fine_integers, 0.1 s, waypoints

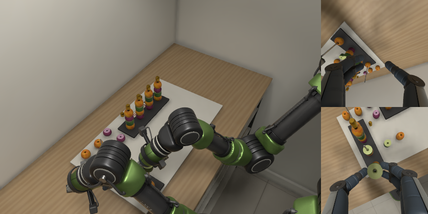R 533 122 178, 30 -17 -94, -50 -87 0, 26, tips 0 -22 145, 12 21 147, -12 21 146. L 639 260 192, 22 -27 -94, 77 64 -1, 47, tips 0 33 145, 12 -31 146, -12 -32 147. Base. Camera 300 519 900, 30 -63 -71, -90 -43 0
53295,12210,17795,29064,-7792,5132,2603,0,-2223,14500,1152,2085,14668,-1151,2094,14649,63859,26040,19211,11897,25564,-2184,4710,0,3273,14513,1151,-3132,14633,-1151,-3161,14678,0,0,0

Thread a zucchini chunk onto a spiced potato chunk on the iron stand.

53211,12135,9496,29081,-7834,5032,1106,0,-1445,14278,1152,1341,14471,-1151,1452,14446,63872,26085,19220,11896,25567,-2195,4633,0,3281,14507,1151,-3143,14623,-1151,-3103,14672,-2,-14,-1
